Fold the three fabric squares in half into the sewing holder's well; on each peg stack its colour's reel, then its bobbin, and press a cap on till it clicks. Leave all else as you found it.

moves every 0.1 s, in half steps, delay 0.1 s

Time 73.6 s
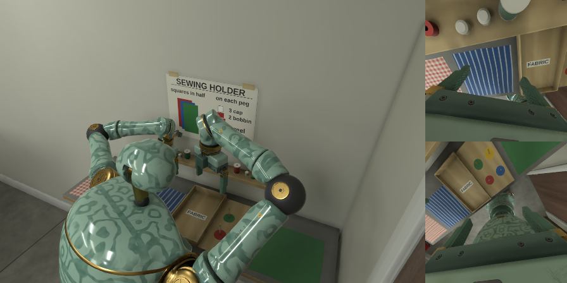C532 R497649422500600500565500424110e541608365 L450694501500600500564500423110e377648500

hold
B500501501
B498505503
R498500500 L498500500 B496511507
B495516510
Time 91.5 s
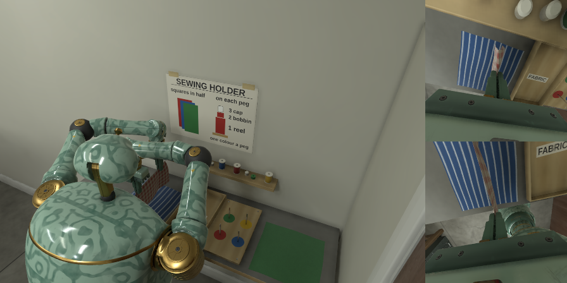C532 R421697463500600500591500458002e488634435 L440697501500600500591500458002e368637488

hold
hold
hold
hold
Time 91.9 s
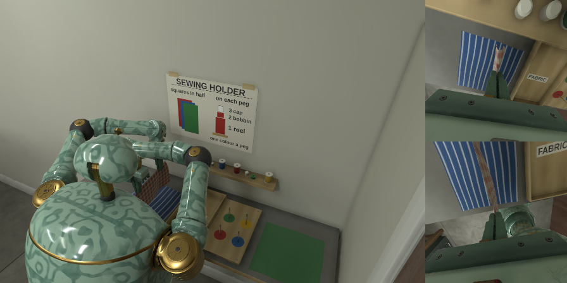C532 R421697463500600500591500458002e488634435 L440697501500600500591500458002e368637488

hold
hold
hold
hold
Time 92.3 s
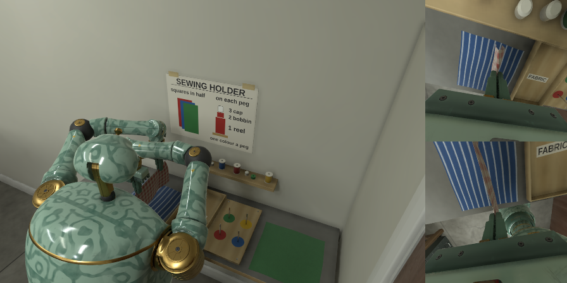C532 R421697463500600500591500458002e488634435 L440697501500600500591500458002e368637488

hold
R502498498 L502498498
R509498495 L511498496
R522498491 L522498491
R537496488 L538496488
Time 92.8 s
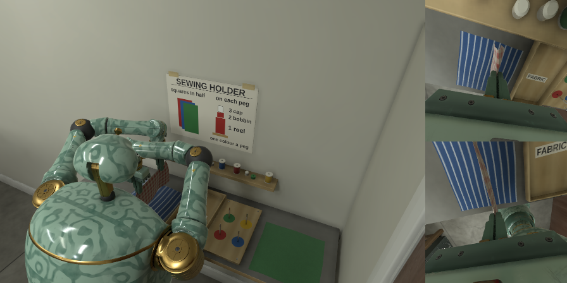C532 R422696462500600500591500458002e489634435 L441697500500600500591500458002e369636488

R549494484 L551494486500502500500
R554494483498502500500 L558494483
R554496483 L558494483
R554494483 L555494485
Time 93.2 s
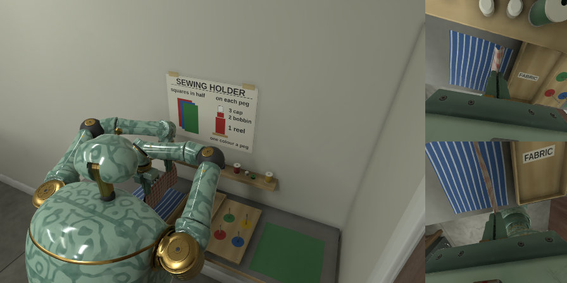C532 R433696460499600500590501457002e498632432 L452696497499600500591500458002e379636488

R554494483 L555494485502502498500
R554494481 L558494483
R554496481 L558494483
R555498477496502497500 L558498479500500498500
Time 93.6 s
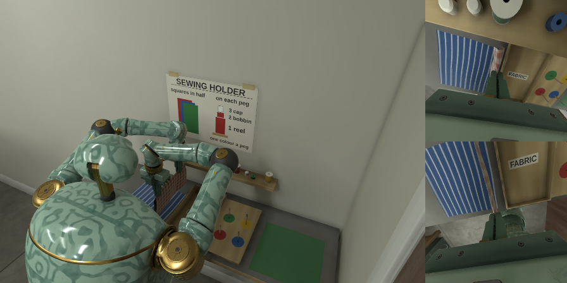C532 R444695456500600501590501457002e510631428 L464695494500600500590500457002e391635486

R553500472 L557502475499500496500
R556500469497500495500 L557502473
R556502467 L557500473501500496500
R556502467496500497500 L559500473501500496500
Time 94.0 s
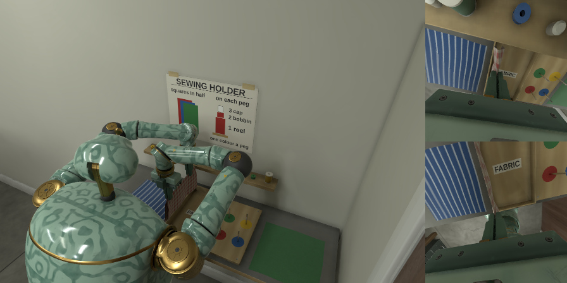C532 R457695451502600500590498457002e520630422 L477695488501600499590499457002e402637482

R556502469496500497500 L557502473499500494500
R556502469497500495500 L557502475
R554502469497500495500 L555502477501500496500
R545506471497500495500 L548506478501500494500
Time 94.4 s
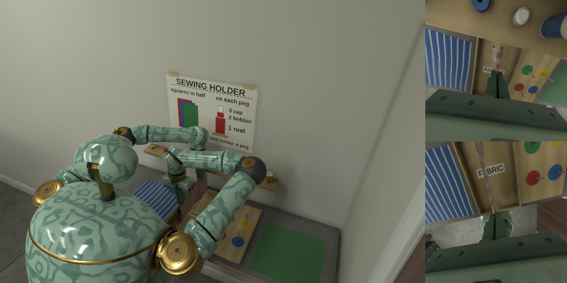C532 R469696445504600499590496457002e530630414 L489696482503600497590496457002e413639477

R539512476497500495500 L541512483499500494500
R534514479495500495500 L537514486499500494500
R534514479 L535514488
R525518482496500497500 L528516491501500496500
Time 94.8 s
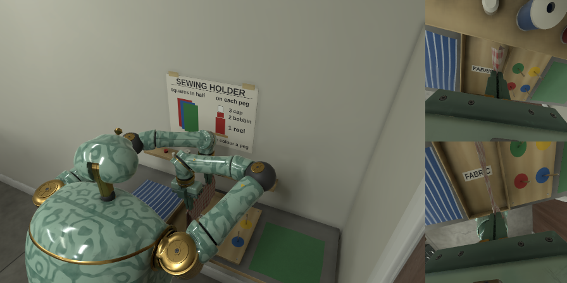C532 R478698441507600497590492457002e536630408 L498699478507600496590492456002e421642471

R516520487496500497500 L519518495501500496500
R512522490497500495500 L512520498501500496500
R510520491 L510520500501500496500
R505512493 L508512501
